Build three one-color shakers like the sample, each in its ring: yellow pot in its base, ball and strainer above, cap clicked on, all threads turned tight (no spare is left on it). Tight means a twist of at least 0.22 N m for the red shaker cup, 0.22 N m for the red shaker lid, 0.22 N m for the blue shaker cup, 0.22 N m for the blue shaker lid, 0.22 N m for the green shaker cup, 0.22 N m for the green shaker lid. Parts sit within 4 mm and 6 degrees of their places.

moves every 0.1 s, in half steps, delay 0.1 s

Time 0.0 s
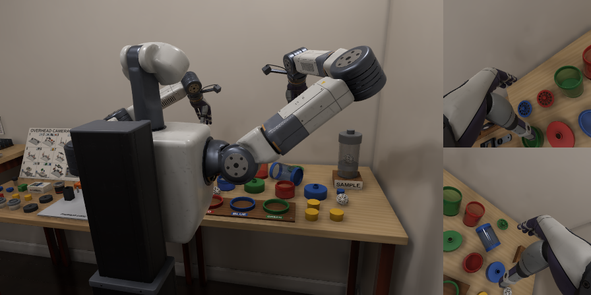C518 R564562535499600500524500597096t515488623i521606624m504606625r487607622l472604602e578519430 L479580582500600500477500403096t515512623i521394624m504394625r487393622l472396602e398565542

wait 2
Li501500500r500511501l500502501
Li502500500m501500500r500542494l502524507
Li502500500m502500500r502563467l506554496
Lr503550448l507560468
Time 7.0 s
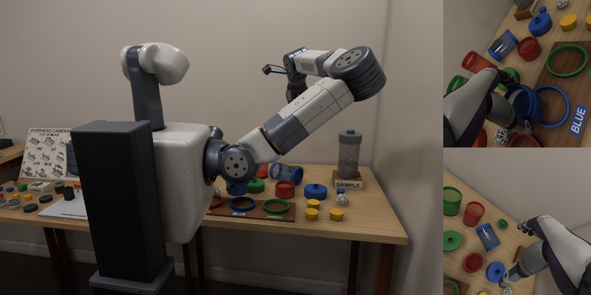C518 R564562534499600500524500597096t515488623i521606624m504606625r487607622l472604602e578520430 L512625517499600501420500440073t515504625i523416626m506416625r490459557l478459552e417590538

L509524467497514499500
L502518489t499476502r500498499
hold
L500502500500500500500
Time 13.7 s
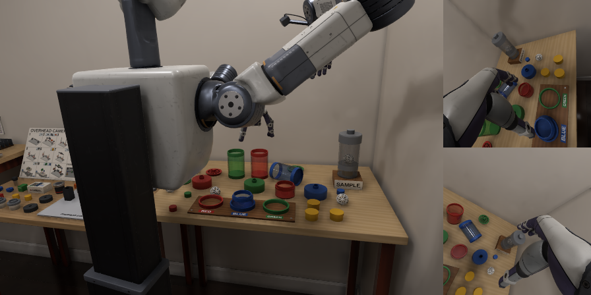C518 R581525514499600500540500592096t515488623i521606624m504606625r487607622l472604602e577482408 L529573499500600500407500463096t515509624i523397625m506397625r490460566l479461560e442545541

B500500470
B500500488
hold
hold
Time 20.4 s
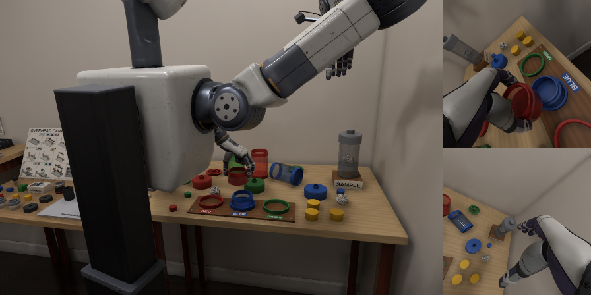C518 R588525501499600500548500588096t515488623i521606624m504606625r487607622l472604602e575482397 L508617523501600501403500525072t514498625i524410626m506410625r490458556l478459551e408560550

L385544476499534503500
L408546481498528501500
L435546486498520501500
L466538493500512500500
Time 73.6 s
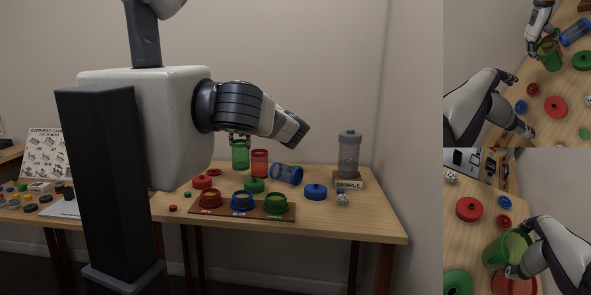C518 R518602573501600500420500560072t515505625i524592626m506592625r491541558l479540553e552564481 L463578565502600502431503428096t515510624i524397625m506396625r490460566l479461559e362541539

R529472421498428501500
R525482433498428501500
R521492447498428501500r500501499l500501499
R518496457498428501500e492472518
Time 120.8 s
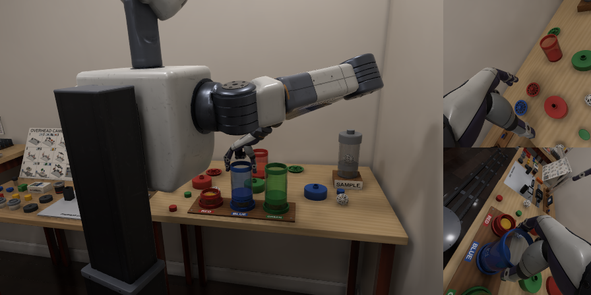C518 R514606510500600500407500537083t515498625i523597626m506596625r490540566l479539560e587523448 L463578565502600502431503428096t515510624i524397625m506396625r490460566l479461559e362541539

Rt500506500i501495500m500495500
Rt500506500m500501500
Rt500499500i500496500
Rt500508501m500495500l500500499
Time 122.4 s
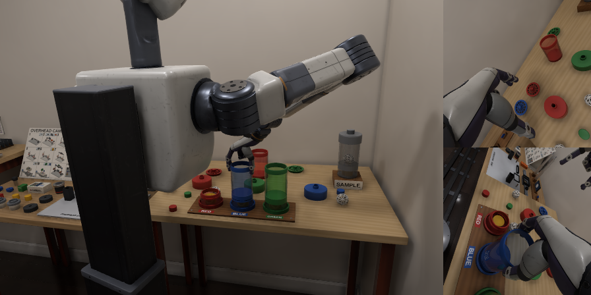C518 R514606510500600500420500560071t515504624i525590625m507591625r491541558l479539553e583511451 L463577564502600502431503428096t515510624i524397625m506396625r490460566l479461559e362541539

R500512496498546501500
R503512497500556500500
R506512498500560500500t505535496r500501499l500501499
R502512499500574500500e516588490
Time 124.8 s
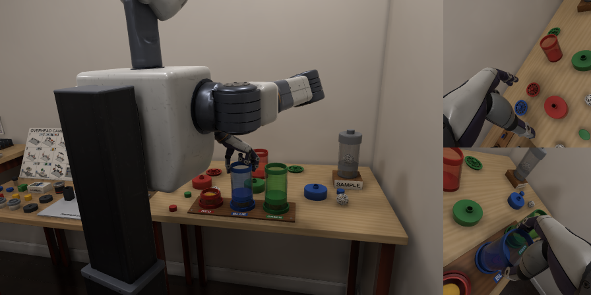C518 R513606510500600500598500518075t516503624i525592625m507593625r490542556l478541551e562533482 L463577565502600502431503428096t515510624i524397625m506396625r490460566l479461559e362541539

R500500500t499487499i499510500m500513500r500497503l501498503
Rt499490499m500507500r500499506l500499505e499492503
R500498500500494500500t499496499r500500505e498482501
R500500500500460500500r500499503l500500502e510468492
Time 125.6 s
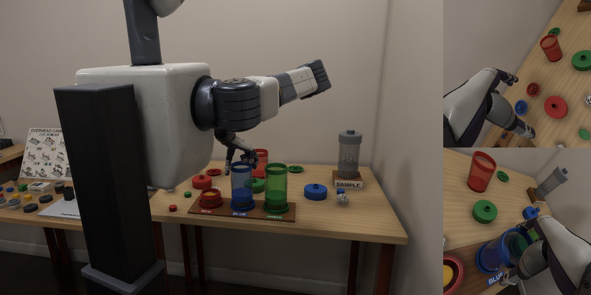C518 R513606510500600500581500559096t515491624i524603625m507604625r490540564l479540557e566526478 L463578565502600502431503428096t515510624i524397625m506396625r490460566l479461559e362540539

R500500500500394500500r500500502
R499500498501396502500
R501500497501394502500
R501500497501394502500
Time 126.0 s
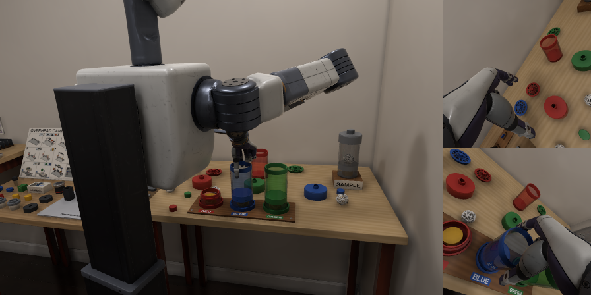C518 R513606510501600500520500598096t515491624i524603625m507604625r490540566l478539559e579519462 L463578565502600502431503428096t515510624i524397625m506396625r490460566l479461559e362540539

R503500501500400500500
R503498501501428502500
R501498504501456502500
R501500502498472501500
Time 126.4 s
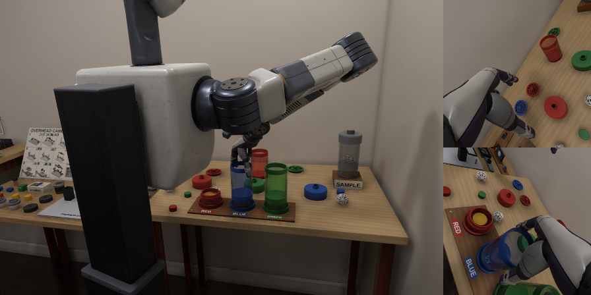C518 R514606509501600500456500590096t515491624i524603625m507604625r490540566l478539559e582510452 L463577565502600502431503428096t515510624i524397625m506396625r490460566l479461559e362540539

R501500502498476501500
R502500499500478500500
R502500499500478500500e481476507
R500500500500478500500
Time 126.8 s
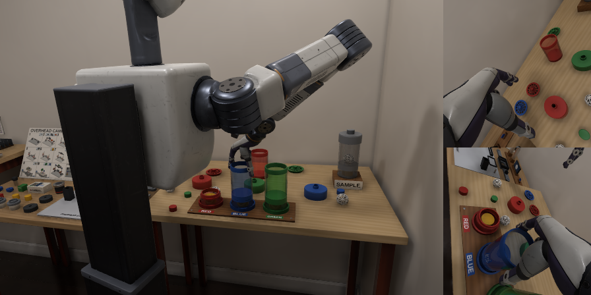C518 R514606510500600500440500580096t515491624i524603625m507604625r490540566l478539559e579503454 L463578565502600502431503428096t515510624i524397625m506396625r490460566l479461559e362540539

R500500500498476501500e476474515
R501500502500478500500e487484511
R503502501500480500500e501502502
R503502501500482500500e512516493
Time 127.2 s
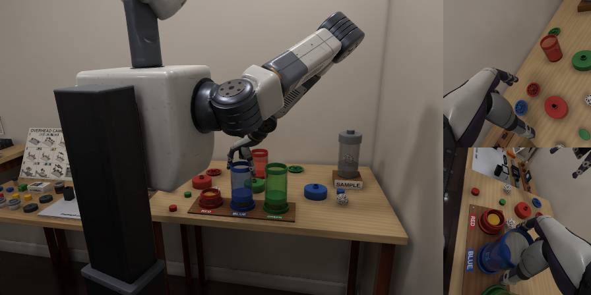C518 R514606510500600500428500570096t515491624i524603625m507604625r490540566l478539559e575499457 L463577565502600502431503428096t515510624i524397625m506396625r490460566l479461559e362541539

R498500501500482500500
R497500499500482500500
R499500498500484500500
R502500499500484500500e530554476
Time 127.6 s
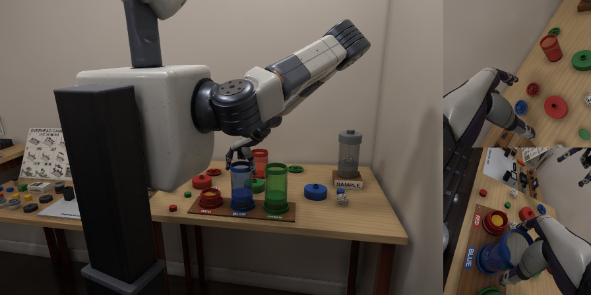C518 R514606510500600500420500560096t515491624i524603625m507604625r490540566l478539559e579505454 L463578565502600502431503428096t515510624i524397625m506396625r490460566l479461559e362541539

R500500500500484500500
R500500500500484500500e520546484
R500500500500484500500
R500500500500484500500
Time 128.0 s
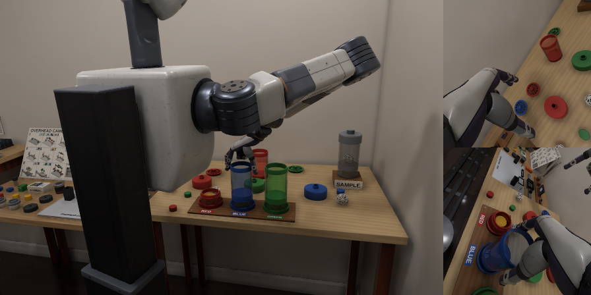C518 R514606510500600500414500551096t515491624i524603625m507604625r490540566l478539559e584515450 L463577565502600502431503428096t515510624i524397625m506396625r490460566l479461559e362541539

R501500502500484500500e510536492
R501500502500484500500
R500500500500486500500
R500500500500490500500
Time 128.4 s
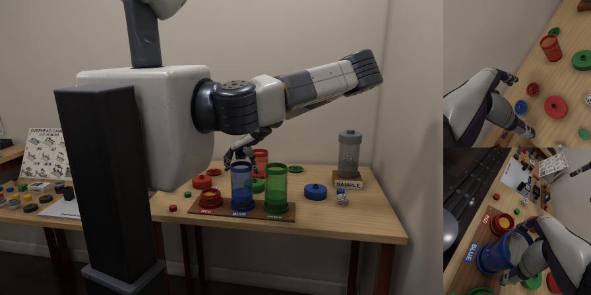C518 R514606510500600500409500541096t515491624i524603625m507604625r490540566l478539559e586522449 L463578565502600502431503428096t515510624i524397625m506396625r490460566l479461559e362541539

hold
hold
Rt500501500m500498500
Rt500508501i500496500m500494500
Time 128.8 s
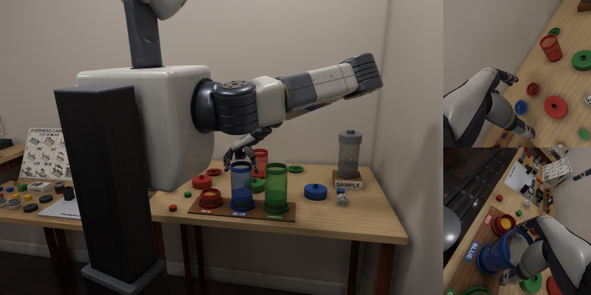C518 R514606510500600500407500537096t515491624i524603625m507604625r490540566l478539559e586523449 L463577565502600502431503428096t515510624i524397625m506396625r490460566l479461559e362541539

Rt500508501
Rt500507501i500496500m500494501
Rt500505500i500496500m500494500
Rt500504500i500495500m500495500
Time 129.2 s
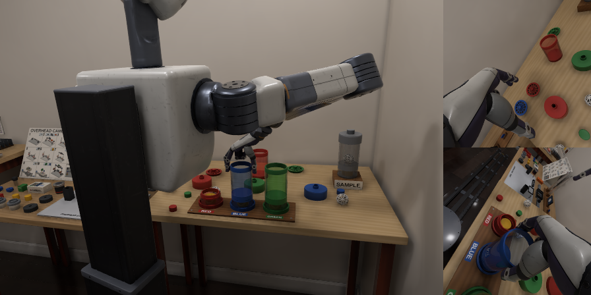C518 R514606510500600500407500537083t515499625i523598625m507596625r490540566l478539559e586523449 L463578565502600502431503428096t515510624i524397625m506396625r490460566l479461559e362541539

Rt500504500i500496500m500495500
Rt500504500i500496500m500501500
Rt500499500i500496500
Ri500499500
Rt500513501i500495501m500493500r500500499
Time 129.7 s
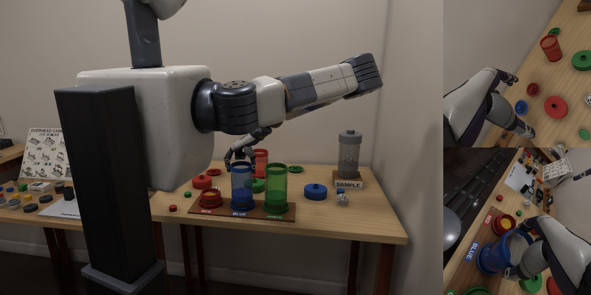C518 R514606510500600500407500537078t515501624i524592625m507595625r490540566l478539559e586523449 L463578565502600502431503428096t515510624i524397625m506396625r490460566l479461559e362541539

Rt501527499i499488501m499486499r500500497l500500498
Rt502536496i499482500m499482498l501500497
R500504500t502534496r500500497
R500510500i499482500r500500497l501501498
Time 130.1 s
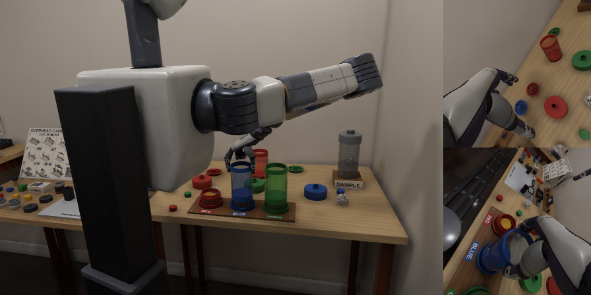C518 R514606510500600500407500537073t515505625i524592626m506593625r490540563l479540557e586523449 L463578565502600502431503428096t515510624i524397625m506396625r490460566l479461559e362541539

R500512500500508500500r500500497l500500498
R500512500500522500500r500500497l500500498
R500512500500530500500e493462505
R502512499500534500500r500501497l500501498e485448512
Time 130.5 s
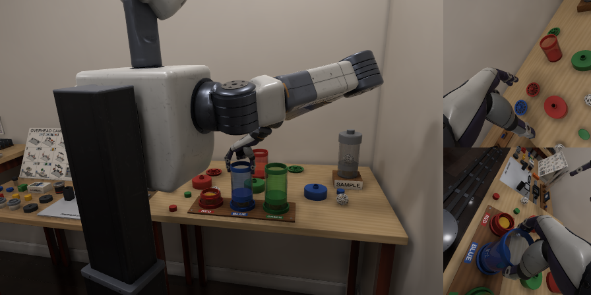C518 R514606510500600500411500546073t515504625i524591626m506592625r490540560l479540554e586522449 L463577564502600502431503428096t515510624i524397625m506396625r490460566l479461559e362541539

R501512502500536500500e476436522
R502512499498536501500e466432530
R501512497498536501500m500484499r499501499l500501498e486472514
R499512496498546501500e527554475
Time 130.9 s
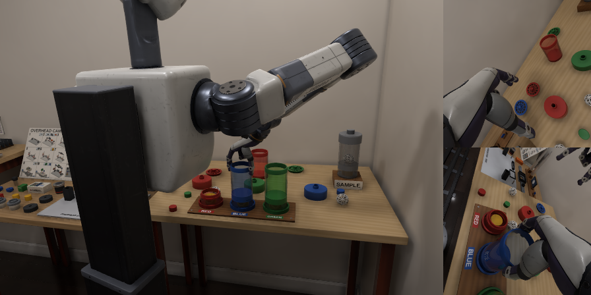C518 R514607510500600500424500565073t515504625i524591626m506592625r490541558l478541552e582509452 L463577564502600502431503428096t515510624i524397625m506396625r490460566l479461559e362541539

R501512497498562501500e547610455
R506512498500572500500i499484500r500501499e534616466
R502512499500586500500e513600495
R500512500500602500500e495586527
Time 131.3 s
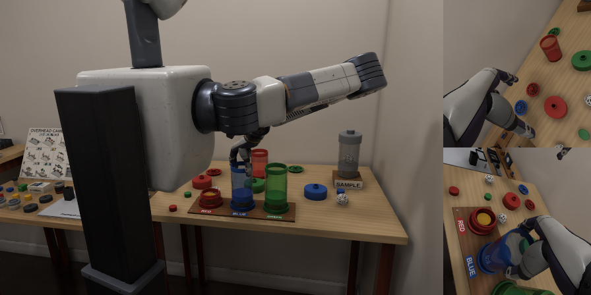C518 R514607510500600500457500590072t513505625i524592626m506593625r490542556l478542551e587522446 L463577564502600502431503428096t515510624i524397625m506396625r490460566l479461559e362541539

R500524500500592500500
R500540500500568500500t505533496i498482500m500482498r500501499
R502544499498572501500t503534496i499484500m500483498
R501540497498596501500e446572579
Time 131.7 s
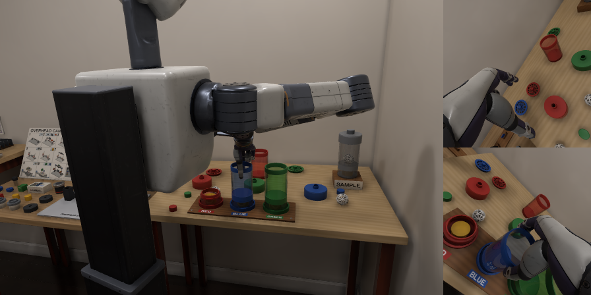C518 R513608510500600501513499599072t513504624i524591626m506592625r490543556l478542551e585536452 L463577564503600502431503428096t515510624i524397625m506396625r490460566l479461559e362541539

R501534497496616500500e428576593
R499532498496622500500e419560594
R499530498496624501500e417522592
R501526497496618501500e422480584
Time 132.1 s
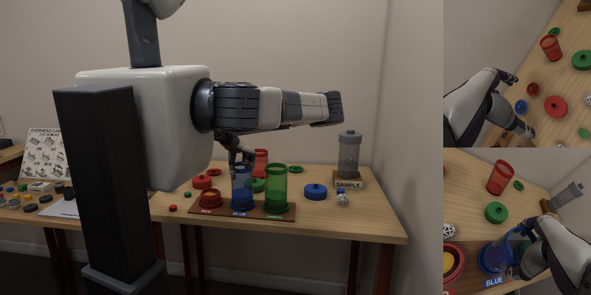C518 R513610511500600502579499561072t508506624i526591625m507593624r490543556l478542551e574547469 L462577564502600502431503428096t515510624i524397625m506396625r490460566l479461559e362541539

R502524495496584500500e446478556
R500524494496540500500
R502524493
R502524493496504501500
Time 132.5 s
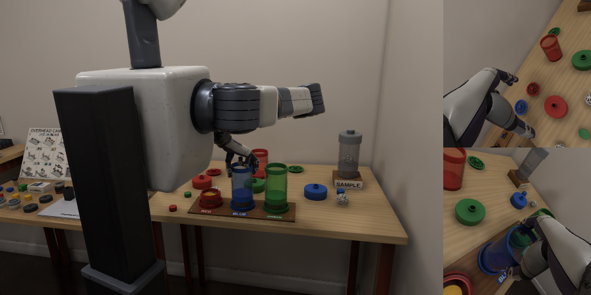C518 R513610511501600501598499519072t508506624i526592625m507594624r490543556l478542551e563542480 L462578565502600502431503428096t515510624i524397625m506396625r490460566l479461559e362541539

hold
hold
R500518496t505520499i498490500m499489500e495498504 L519508506t500502499i500498499m500498500
R501512497t501503500i500498500m500498500e494488507 L540514511
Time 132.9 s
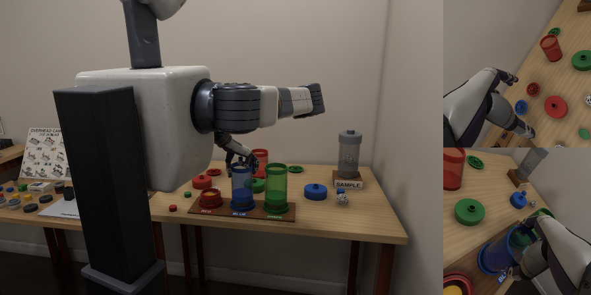C518 R513610511500600501598499519072t509506624i526592625m508594624r490543556l478542551e563542480 L463577565503600502431503428096t515510624i524397625m506396625r490460566l479461559e362541539

R502506499t500498500i500502500m500501500e496482506 L573524518t500501500
R501500502t499496500i500503500m500503500e494482507 L599532525
Rt500491500i499507500m500507500r500499502l500499501 L617540529499500503500
Rt503483498i498512499m499513501 L622542530
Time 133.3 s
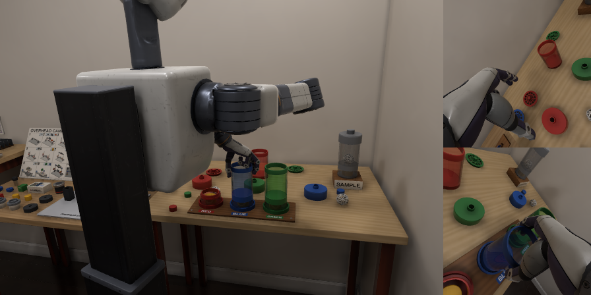C518 R513610511500600500598500518079t509502624i527595625m507597624r490543556l478542551e562539481 L478583568502600502431503428096t515512623i524395624m506395625r490460566l479461559e374545546

Rt505487499m499509501r500499505l501498505 L624540529
R500498500i498504499r500499504l501499504 L624542529e620518518
R500488500t503499500r500497505e497476503 L622542530500500500500
R500472500500498500500r500499507l500500502 L622542532
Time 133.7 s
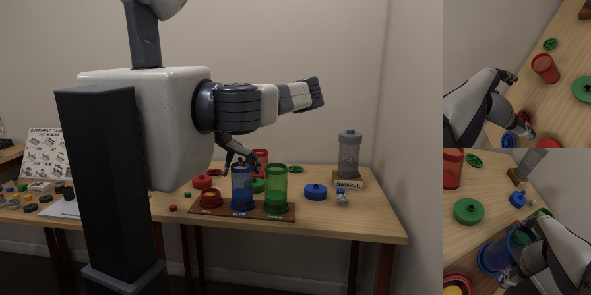C518 R513609511500600500598500518096t513487623i524606624m507607625r490541561l479540555e562538482 L503591575501600501431501428096t515511623i524395624m506395625r490460566l479461559e399550552

R500444500500490500500r500500505e492410503 L622544532500500500500
R504418499500478500500t501500500r500500502l500500502e508404486 L622544530
R521408499501458497500r500501500l500500502e536416459 L608544526
R542414497499442498500e568432424 L591544522502500499500
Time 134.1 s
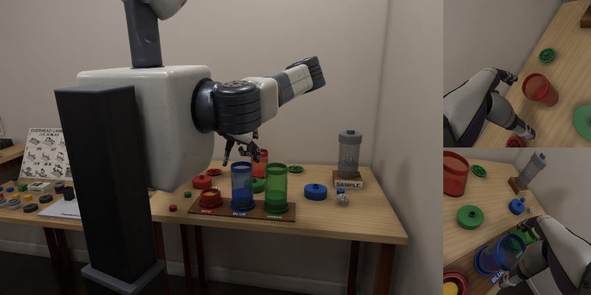C518 R514597511500600500596500528096t515488623i524606624m507607625r490540566l478540557e562524481 L527600581500600499431500428096t515511623i524395624m506395625r490460566l479461559e425553550

R577432500502434499500l500500502 L559536515
R606452499502428499500 L531530508
R621466500501428497500 L510516505
R625472499501428497500e587506297
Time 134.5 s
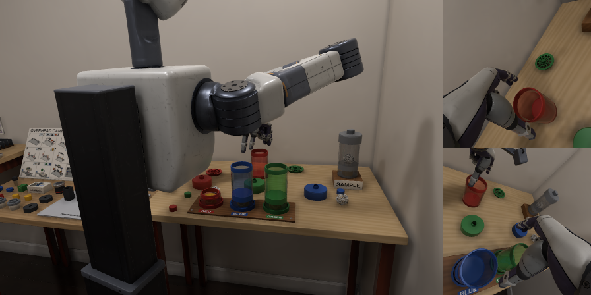C518 R531584511501600501573499568096t515488623i524606624m507607625r490541566l478540559e579513459 L538606583500600500431500428096t515511623i524395624m506395625r490460566l479461559e440555546

R623474499501428497500e559516306
R615476500502434499500
R590480501504450499500
R563488502504466499500
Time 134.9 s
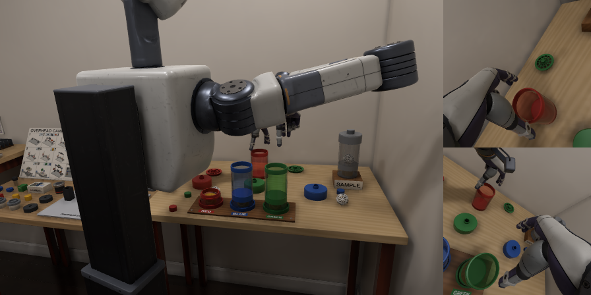C518 R554579511501600503534497594096t515488623i524606624m507607625r490541566l478540560e592515422 L538607583500600500431500428096t515511623i524395624m506395625r490460566l479461559e440555545

R530494502
R509498501500494500500
R500500500 L498500501
hold
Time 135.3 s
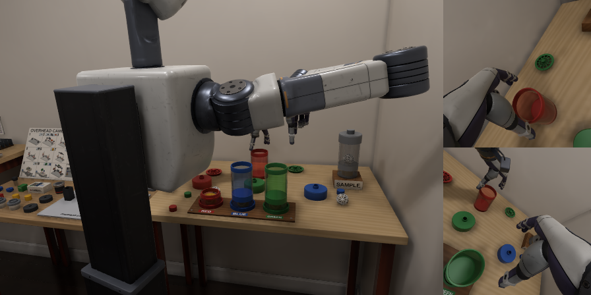C518 R560577511500600504523496597096t515488623i524606624m507607625r490541566l478540560e593518412 L538607583500600500431500428096t515511623i524395624m506395625r490460566l479461559e440555545

hold
hold
hold
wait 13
L500512500
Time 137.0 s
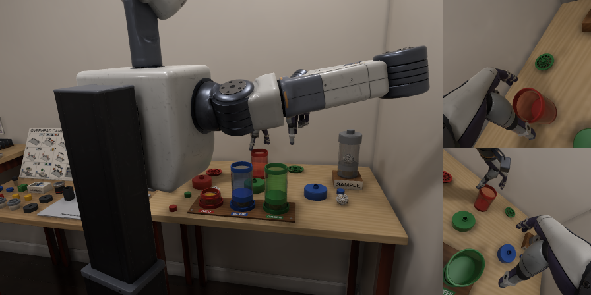C518 R560578511501600504523496597096t515488623i524606624m507607625r490541566l478540560e593518412 L538607583500600500431500428096t515511623i524395624m506395625r490460566l479461559e440555545

L500524500
L500542500
L501552502
L500548500
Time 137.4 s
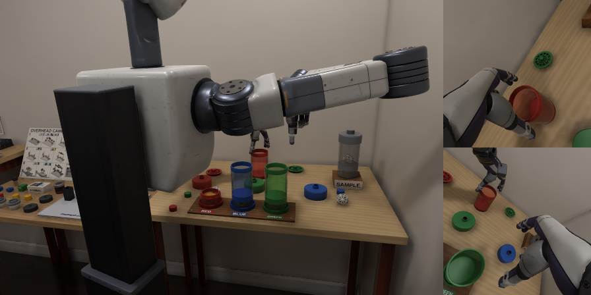C518 R560578511501600504523496597096t515488623i524606624m507607625r490541566l478540560e593518412 L538612583500600500431500428096t515511623i524395624m506395625r490460566l479461559e440557545

L500532500
hold
L500506500
L500500500
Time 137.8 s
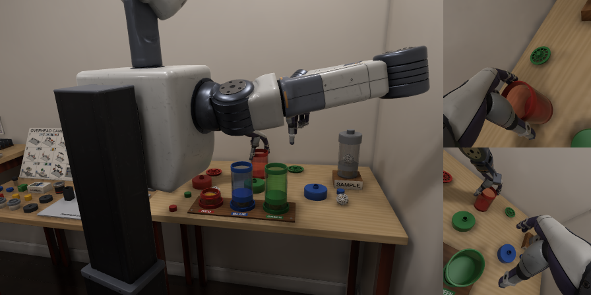C518 R560578511501600504523496597096t515488623i524606624m507607625r490541566l478540560e593518412 L538618583500600500431500428096t515511623i524395624m506395625r490460566l479461559e441561543

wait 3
Lt500497501i500504501m500504500
Lt500496501i500509501m500505500
Lt500496501m500505500
Lt500495500i500506500m500505500
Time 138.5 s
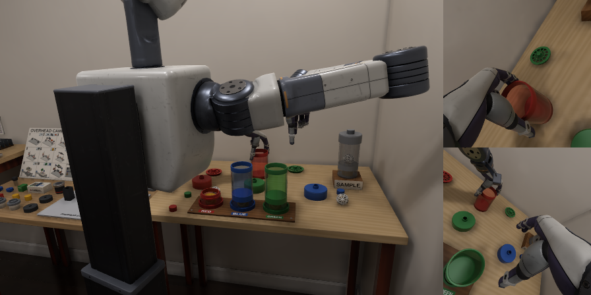C518 R560578511501600504523496597096t515488623i524606624m507607625r490541566l478540560e593518412 L538618583500600500431500428092t515508624i524402625m506399625r490460566l479461559e441561543

Lt500495500i500505500m500505500
Lt500496500i500505500m500505500
Lt500496500i500506500m500505500
Lt500496500i500501500m500505500
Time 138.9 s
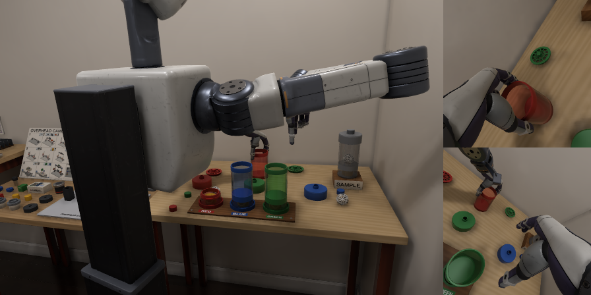C518 R560578511501600504523496597096t515488623i524606624m507607625r490541566l478540560e593518412 L538618583500600500431500428081t515502625i524408625m506405625r490460566l479461559e441561543

Lt500496500i500499500m500505500
Lt500501500m500505500
Lt500498500i500502500m500501500
Lt500486501i499508501m500506500r500500498l500500499
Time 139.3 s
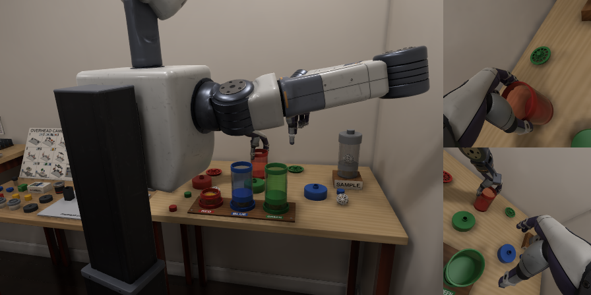C518 R560578511501600504523496597096t515488623i524606624m507607625r490541566l478540560e593518412 L538618583500600500431500428077t515501624i524408625m506409625r490460566l479461559e441561543

Lt501473499i499513500m500510499r500500497l500500497
Lt501468498i499515500m500514498l501500497
Li499515500r500500497
L500490500i499517499m500515498r500500497l501499498
L500478500l500500498
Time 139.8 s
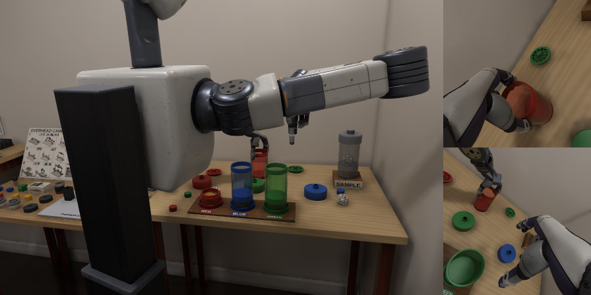C518 R560578511501600504523496597096t515488623i524606624m507607625r490541566l478540560e593518412 L538618583500600500431500428072t515497625i524410625m506410625r490460563l479461556e441561543

L493460492r500500497l500500498
L484448480500502500500t502469498i498516500l500500498e473474520
L465450457500506500500r500499497l500499498
L444460435498508501500
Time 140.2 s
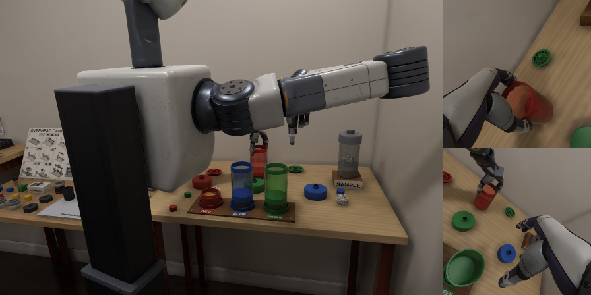C518 R560578511500600504523496597096t515488623i524606624m507607625r490541566l478540560e593518412 L537612582500600500431501428072t515498625i524410625m506410625r490460559l479461554e438558545

L429474417498510501500
L421478408498510501500t503470497r500499499l500499499
L420482404498512501500e415500512
L419482402498512501500e420496508
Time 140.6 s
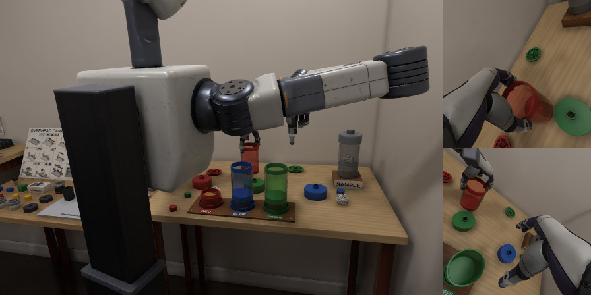C518 R560578511500600504523496597096t515488623i524606624m507607625r490541566l478540560e593518412 L524605567500600500426501433072t515497625i524410625m506411625r490459557l478459552e422558550

L420482404499512503500r499499499l500499499e427496504
L420482404499510503500e432498500
L419484402498510501500e437496498
L419484402498512501500
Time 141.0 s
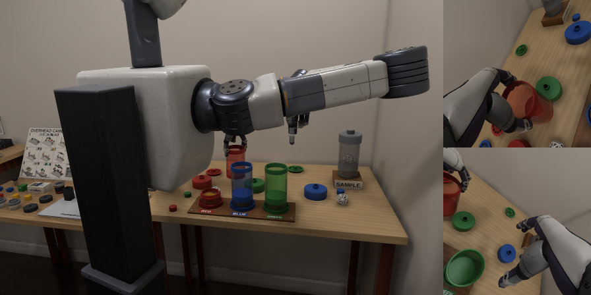C518 R560578511500600504523496597096t515488623i524606624m507607625r490541566l478540560e593518412 L508601547500600501421500439072t516497625i524410625m506411625r490458556l478458551e406557550

L419484402498512501500
L421484406498512501500
L431494417499510503500
L446506435501508502500
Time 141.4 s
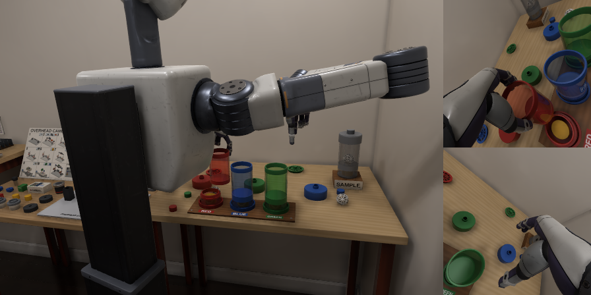C518 R560578511500600504523496597096t515488623i524606624m507607625r490541566l478540560e593518412 L491598528501600500417501445072t516497625i524410625m506411625r490458556l478458551e394557549

L468516459
L484520480498502501500e488504496
L495516493t501470498r500499499e495502498
hold
